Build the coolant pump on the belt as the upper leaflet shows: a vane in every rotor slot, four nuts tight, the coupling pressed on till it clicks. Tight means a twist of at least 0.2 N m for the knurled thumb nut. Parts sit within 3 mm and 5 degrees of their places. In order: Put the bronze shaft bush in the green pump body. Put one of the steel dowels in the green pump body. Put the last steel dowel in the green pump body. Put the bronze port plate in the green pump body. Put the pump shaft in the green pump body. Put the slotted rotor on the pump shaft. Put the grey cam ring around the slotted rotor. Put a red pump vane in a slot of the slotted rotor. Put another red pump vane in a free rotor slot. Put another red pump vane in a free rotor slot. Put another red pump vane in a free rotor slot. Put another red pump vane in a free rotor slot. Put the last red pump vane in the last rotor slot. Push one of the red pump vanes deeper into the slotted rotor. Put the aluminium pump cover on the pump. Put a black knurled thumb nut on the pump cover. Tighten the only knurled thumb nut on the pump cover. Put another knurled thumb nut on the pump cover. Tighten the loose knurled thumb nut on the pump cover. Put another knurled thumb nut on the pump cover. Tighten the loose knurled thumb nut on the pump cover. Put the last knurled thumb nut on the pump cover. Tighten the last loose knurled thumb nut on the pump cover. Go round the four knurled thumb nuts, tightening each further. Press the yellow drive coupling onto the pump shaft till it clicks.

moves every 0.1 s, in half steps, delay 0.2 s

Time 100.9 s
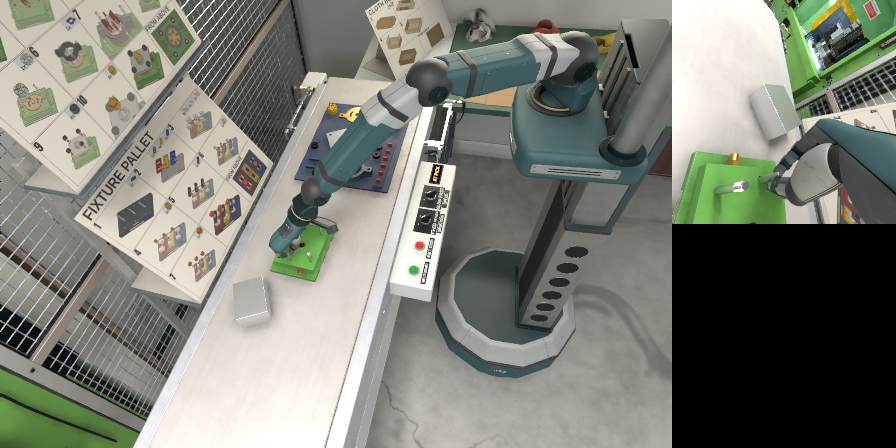C552 R432752418488598518417500445000t516537624i516555625m507545563e527646448

R502504500
R500506500
R500506500
hold
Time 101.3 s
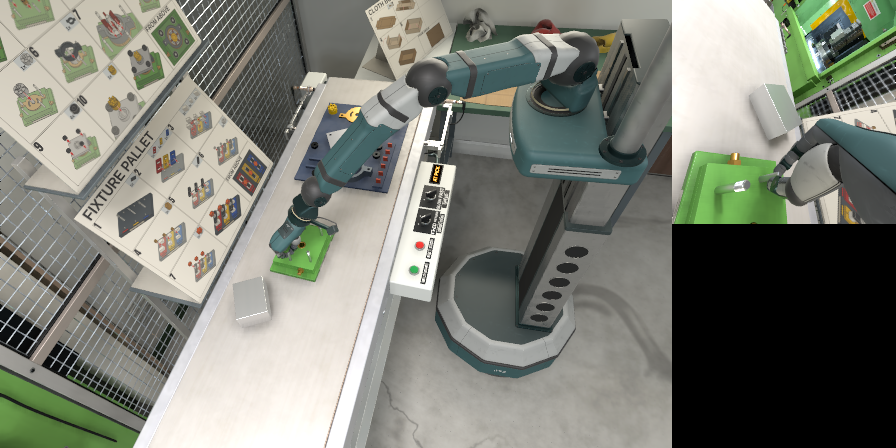C552 R432753418488598518417500445000t516537624i516555625m507545563e527647448

hold
hold
Rt500503499i501496499
Rt499500500i500499500
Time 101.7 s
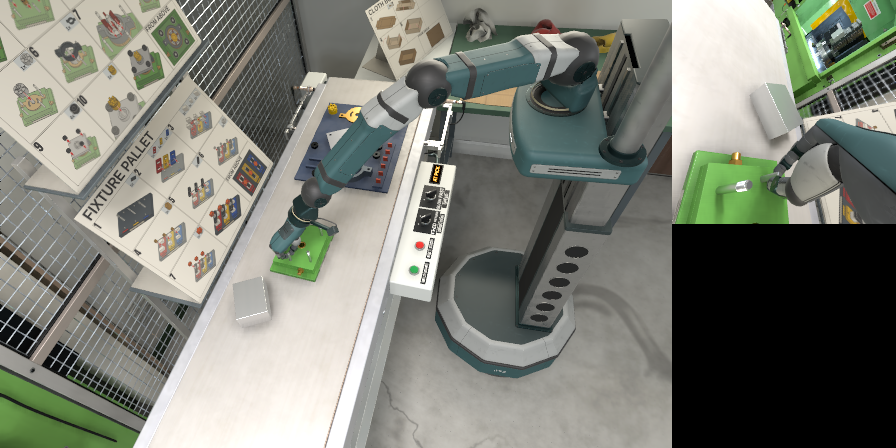C552 R432753418488598518417500445000t516537624i516555625m507545563e527647448

Rt500498500i500502500
Rt500496500i499504500
Rt500496500i499505500
Ri499505500m500500501
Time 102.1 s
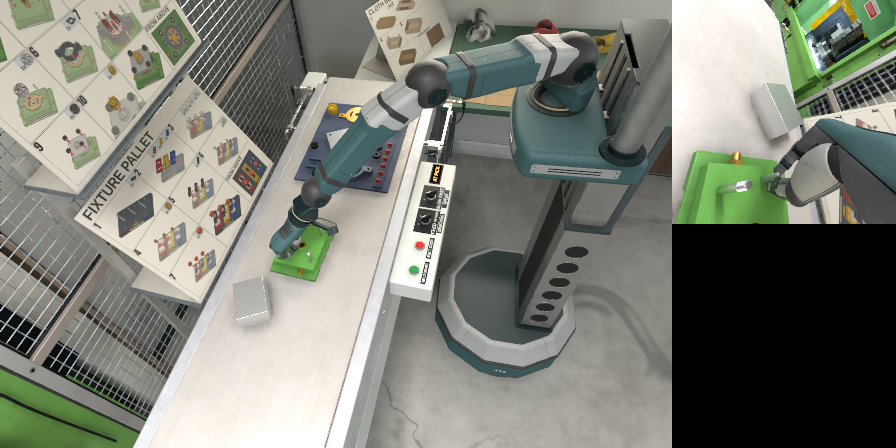C552 R432753418488598518417500445001t516534624i516557625m507545563e527647448

Rm500499505
Ri500502500m500499504
Ri500502500m500499507
Rm500500504
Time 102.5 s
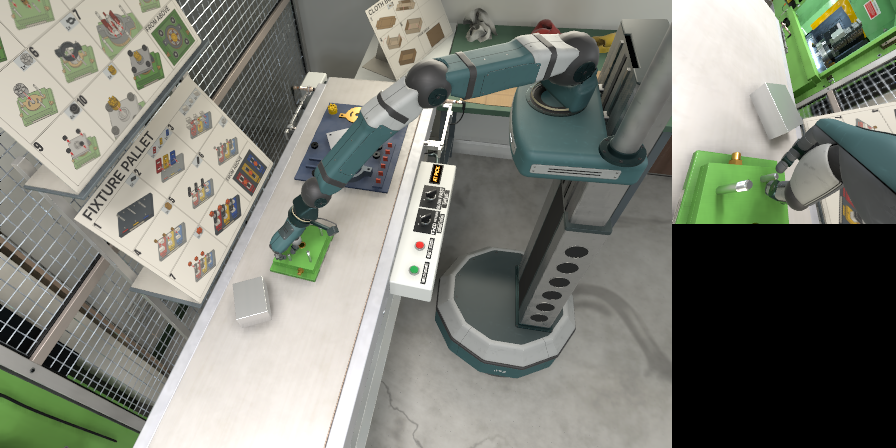C552 R432753418488598518417500445006t516532624i516562625m507544566e527647448

R500494500m499501504
R500482500m499500502
R500464500m500500502
R500446500m500500502
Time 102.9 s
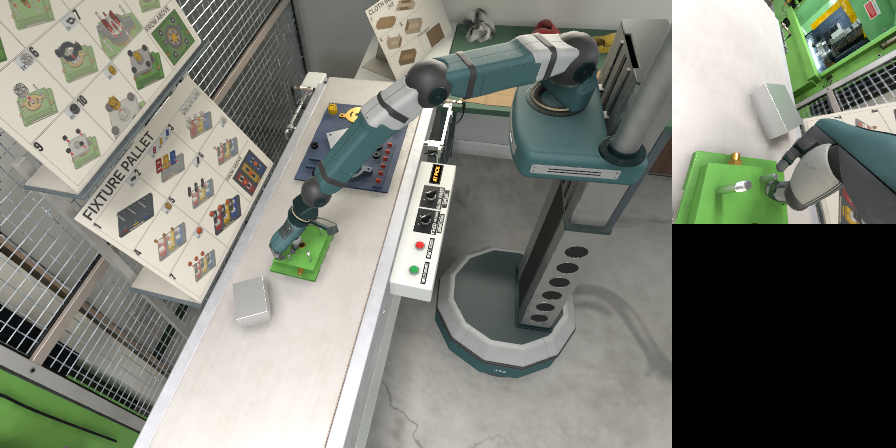C552 R432752418488598518417500445007t516531624i516563625m506544571e527646448

R504442517496506499500m500500502
R511450550493518496500m500500502
R515466577489526493500
R517480592487532493500
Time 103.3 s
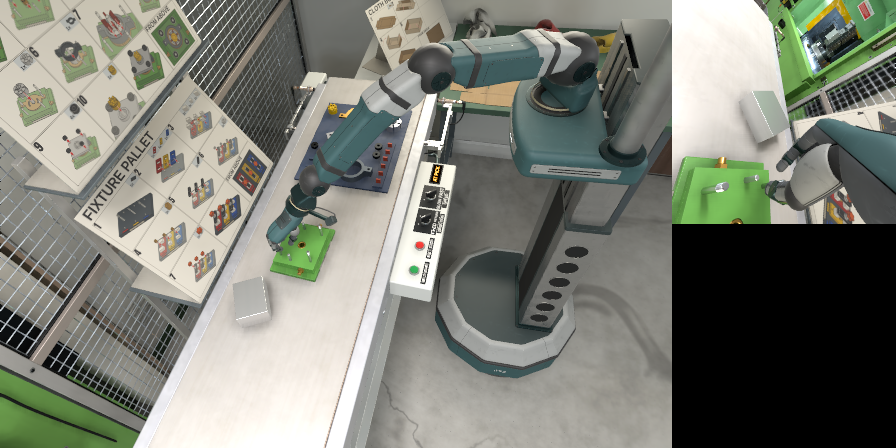C552 R433741422489598516414499449007t516531624i516563625m506543574e529635451

R518490599487534493500
R520496599485536492500
R520498599485536494500
R520498599486536497500
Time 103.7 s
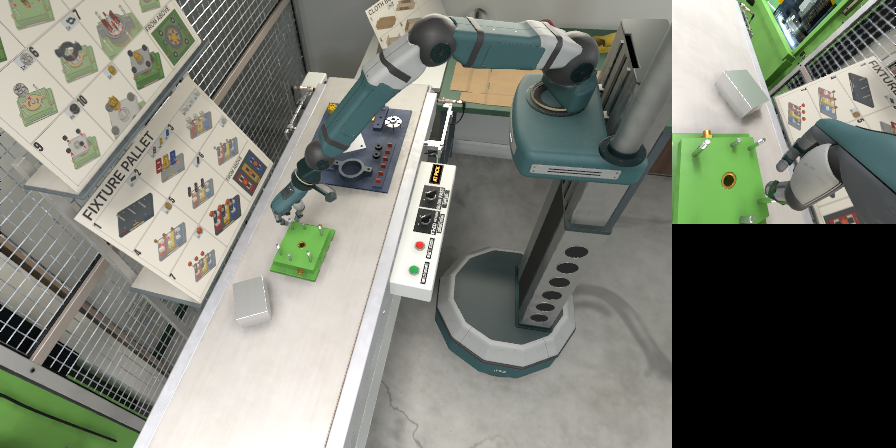C552 R437738441497600508404500471007t516531624i516563625m506543574e530626460

R520498599486536497500
R519500597486536499500
R519500595486536499500
R521500595486534499500
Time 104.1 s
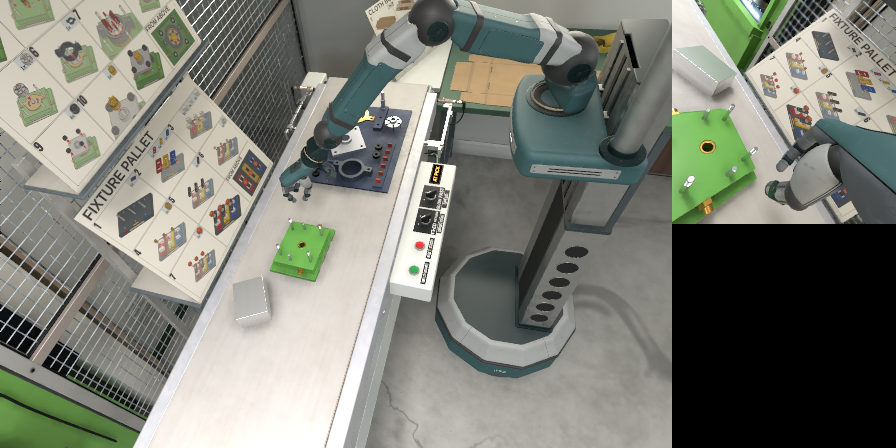C552 R441738458500600499400500494007t516531624i516563625m506543574e530622467

R521500595487534501500
R521500595487536503500
R523500596487536503500
R522500598487536503500
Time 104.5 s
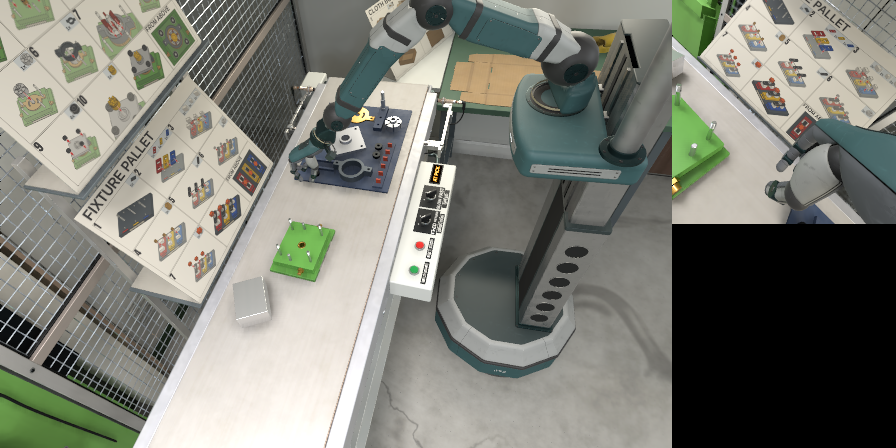C552 R446738478497599488403500522007t516531624i516563625m506543574e532618478

R522500598486536505500
R523500596488534506500
R525500596488534507500
R526502599488536507500
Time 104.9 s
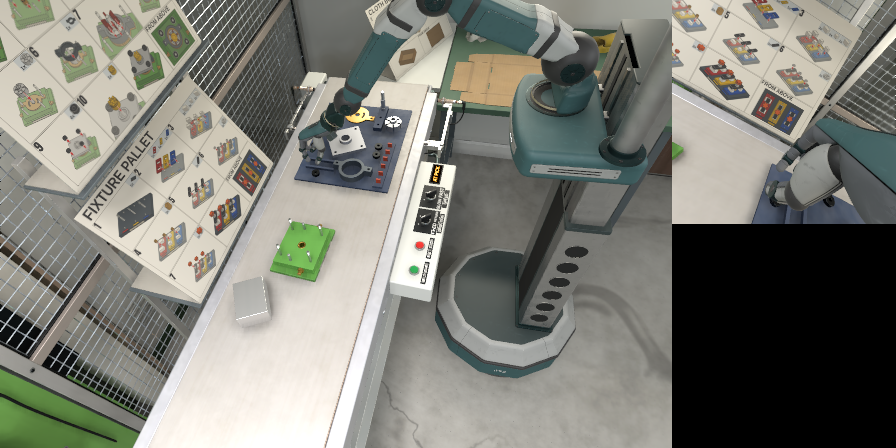C552 R450738498489597480411500547007t516531624i516563625m506543574e534617488

R526502600488536509500
R526502600489534510500
R527502603489534510500
R527502603489534512500
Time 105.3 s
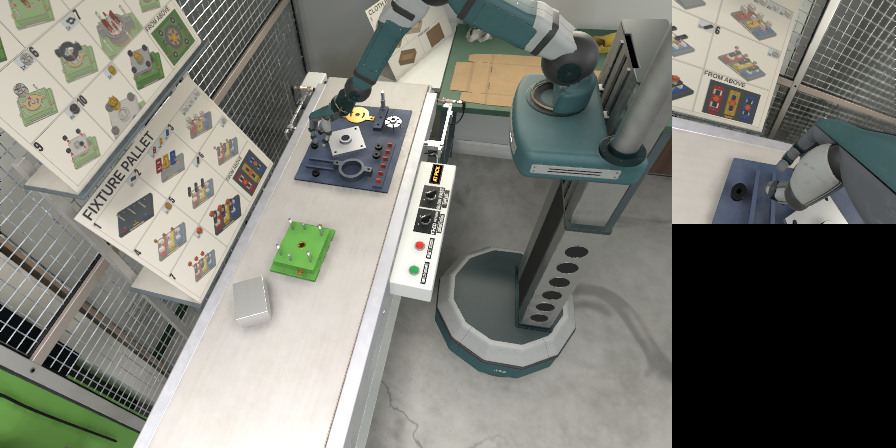C552 R454738517477594476426500567007t516531624i516563625m506543574e537617498

R529506605491536514500
R528514607491534514500
R530526608491534512500
R529538605492532515500
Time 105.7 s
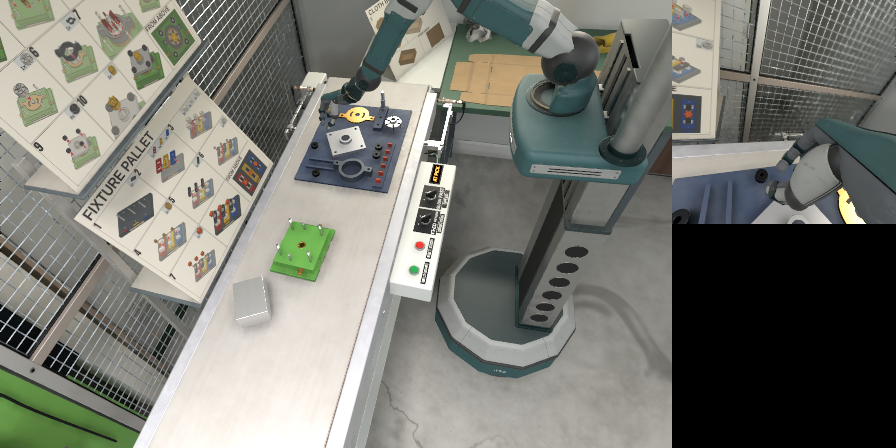C552 R459739538463590476445500584007t516531624i516563625m506543574e539619508

R529546603494530515500
R528552601494528515500
R527552588495526513500
R521544570497520512500
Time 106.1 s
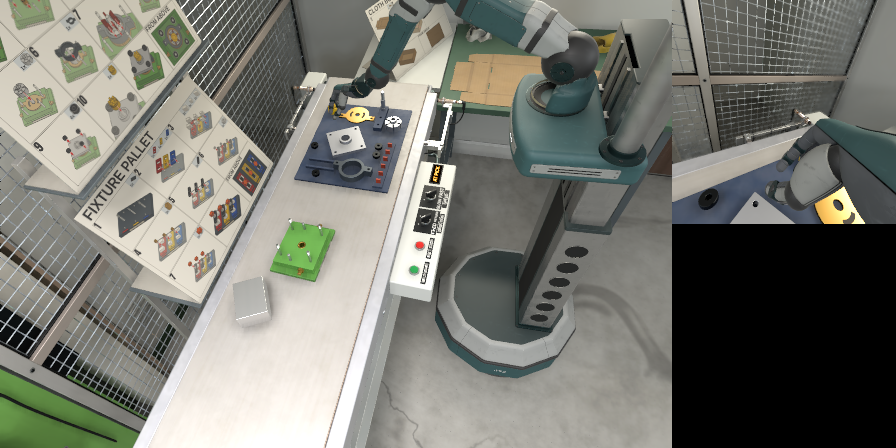C552 R464748559449584481465500594007t516531624i516563625m506544574e541630518

R514528546501512506500
R507512522
R504502507500502500500
hold
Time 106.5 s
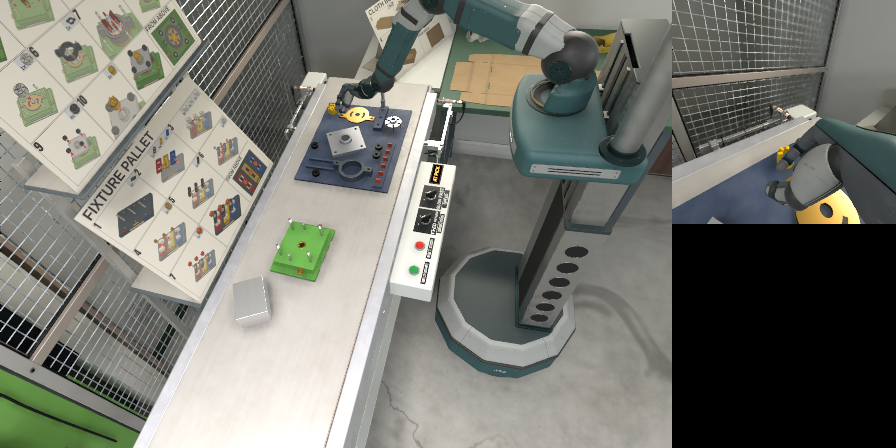C552 R466754569443581485474500597007t516531624i516563625m506544574e542638524

hold
R501522504t499504500i500495500
R503544507
R503548505t499504500i500495500
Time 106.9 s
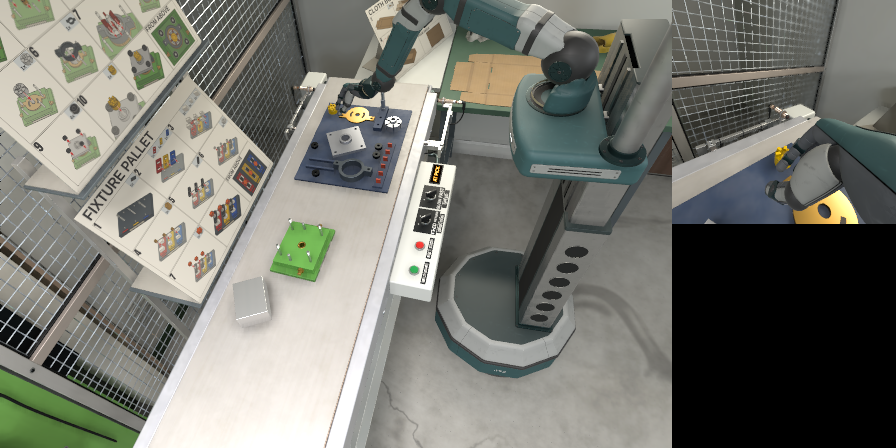C552 R467756570443581485475500597006t515532624i516562625m506544574e542639524

R501534504t500504500i500495500
R503522507500502502500t500504500i500495500
R505514514t501504500i501495500
R503506523500504500500t500504500i501495500
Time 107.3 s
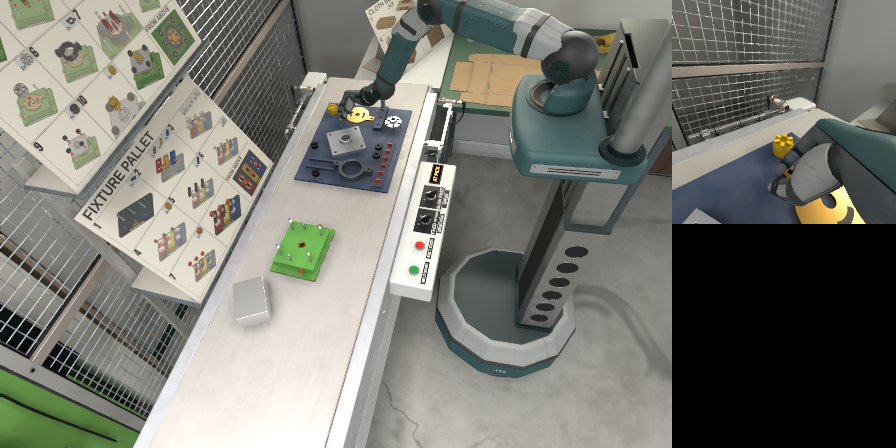C552 R467763571443581485475500597000t515536624i516557626m506544574e541645525

R503504531t500504500
R504502534500504500500t500502500i500499500
R504502534500504498500t500506498i501494498m500500499
R504502526501500496500t500512496i502488496m500500497
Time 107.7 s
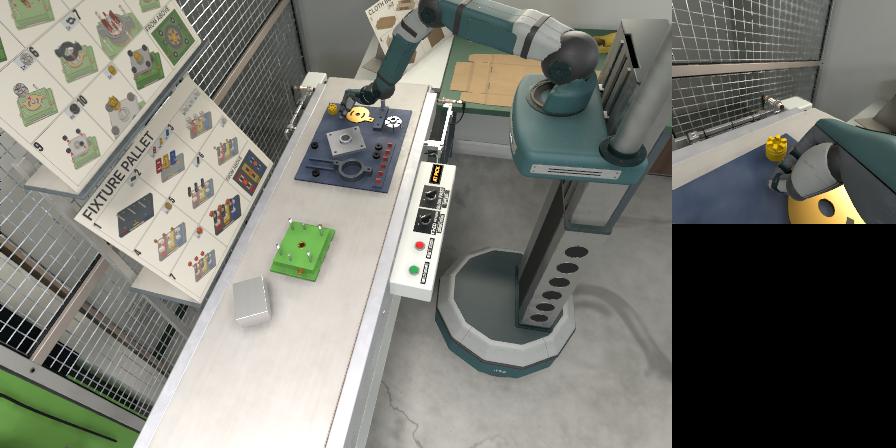C552 R467764576443581487478500597000t516539625i517552626m506544574e542648527

R502500517502496492500t501517493i503483493
R504500509502494490500t500510497i501491497m500500497
R502500509502494490500t499504498i500497499m500500497
R502500509502494490500i501498499m500500497
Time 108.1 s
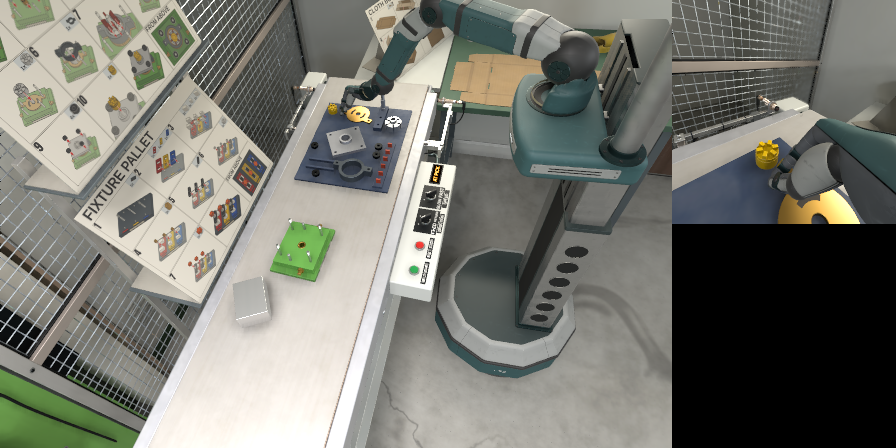C552 R468764580447584487476500597000t516540624i517550625m506544571e543649528

R502500509502494490500t500504498m500500497
R503500507504494491500i501499499
R501500506504494493500t499504499i500501500m500500501
R501500506504494493500i500501500
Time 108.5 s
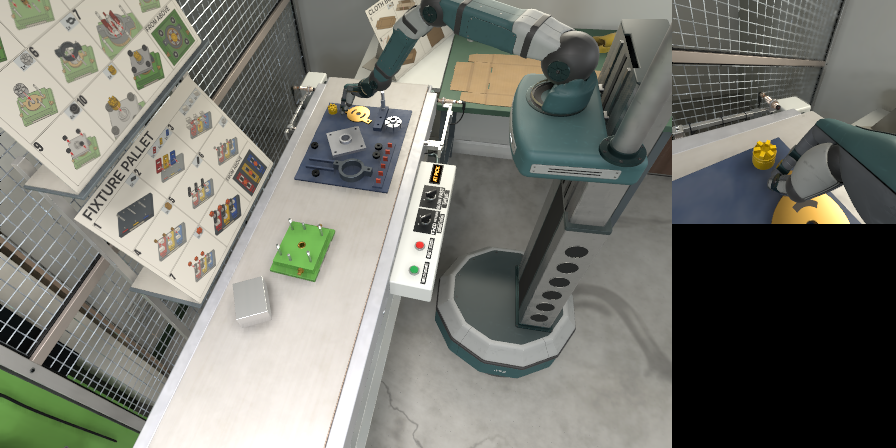C552 R469764582453587486472500596000t516538624i518549625m506544568e543648529

R501500506502492490500m500500502
R503500507502492490500
R504500509504494493500t499504498i500502500m500500501
R508502518m500500501
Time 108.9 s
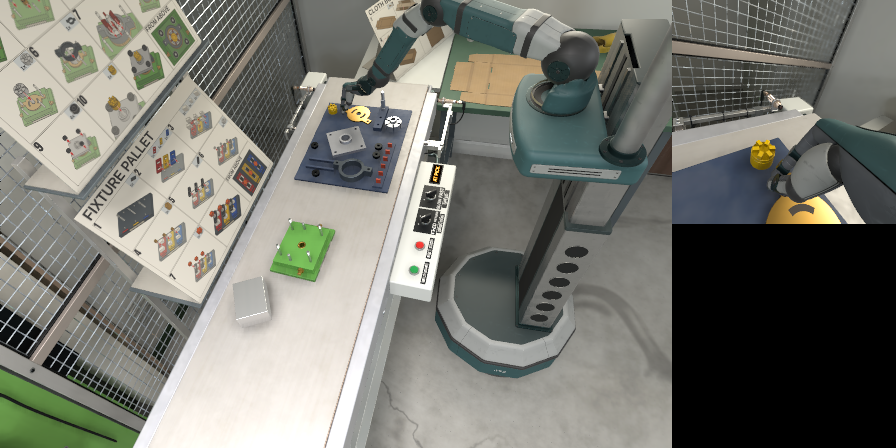C552 R469764582459590486467500595000t516538625i518549625m506544569e543648529

R515502524500502498500m500500501
R520502527500504498500t499505499i500501500
R523500526500504500500t500511497i501495498m500500499
R525500524500506500500t501517494i502489495m500500497
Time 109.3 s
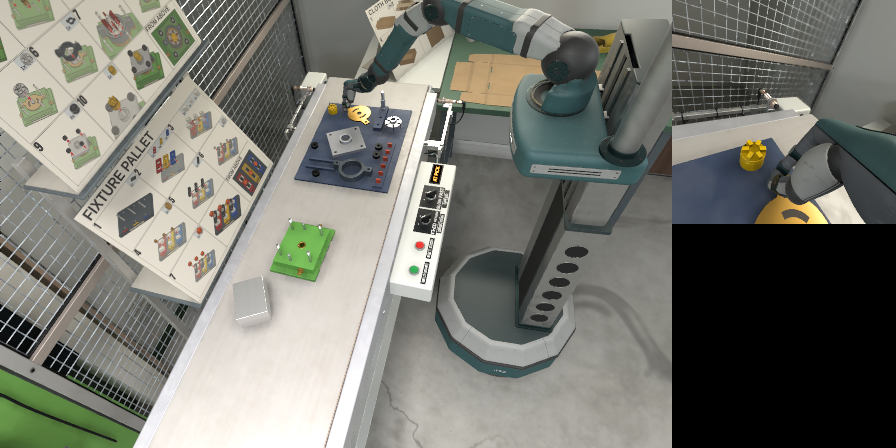C552 R472764587461591487467500594000t516537624i518549625m506544570e545649531

R526502522500506500500t500516494
R528502519500506500500t500515495i500491496m500500497
R531500517t500516495i498491496m500500497
R529500517500504500500t500517494i498487494m500500497
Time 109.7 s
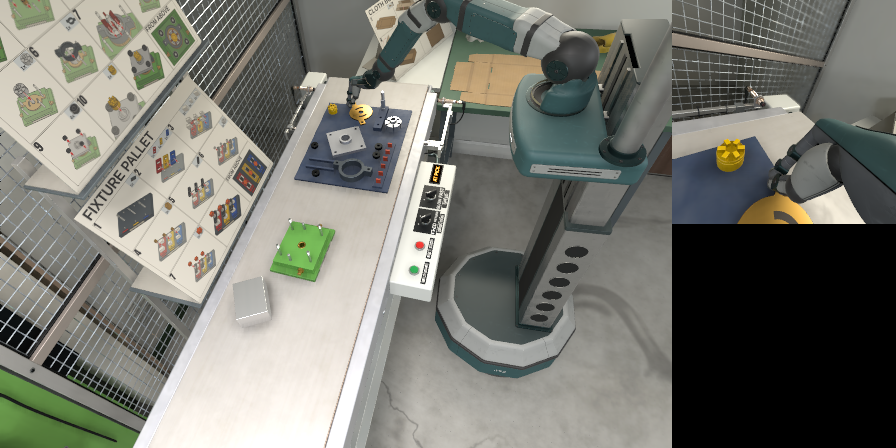C552 R476764591461591488470500596000t516539624i522548625m506544568e547648533

R524498514500504500500
R514480509i501485493m500501498
R503462505t501508497i500492497m500500497
R500468502t500503499i499498499m500501498
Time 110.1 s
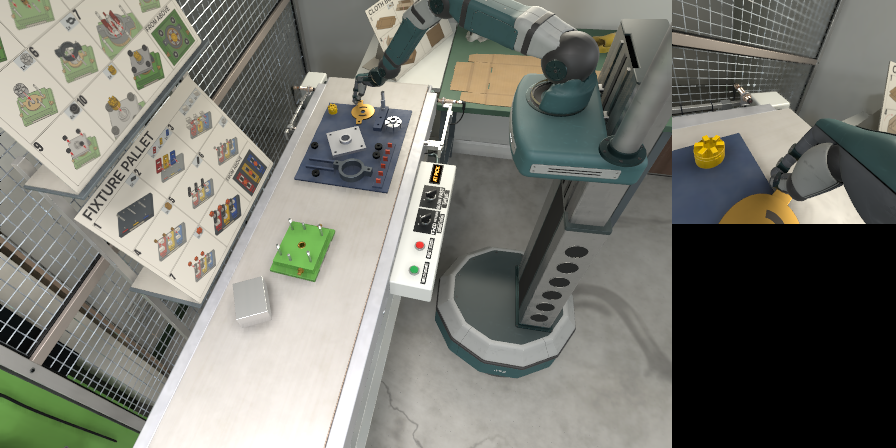C552 R482763594461591489474500596000t515542624i518550625m506544564e549646535

Rt501502499m500500501
Ri500497499m500500503
R498500500m500500504
Ri501497499m500500503
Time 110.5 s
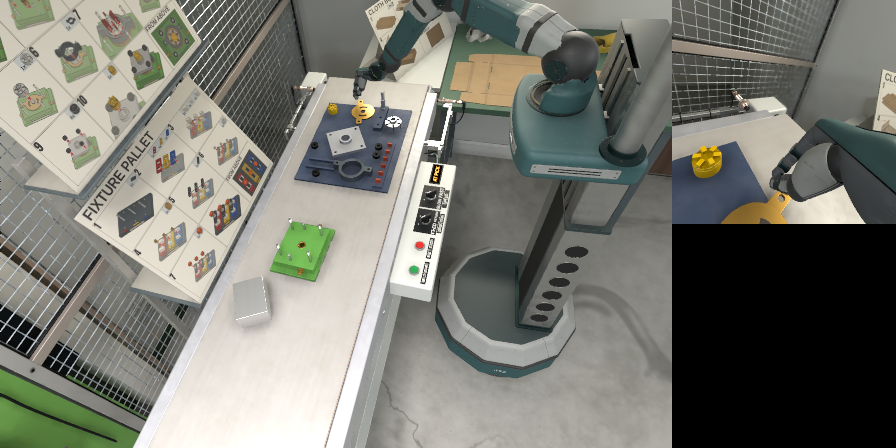C552 R482759594461591489474500596000t514541624i517552626m506544563e550642534

Rm500500502
Rt500501499i500501500
Rt500490502i498515503m500500502
Rt499472504i497534503m500499504
Rt501460502i498545499m500500505
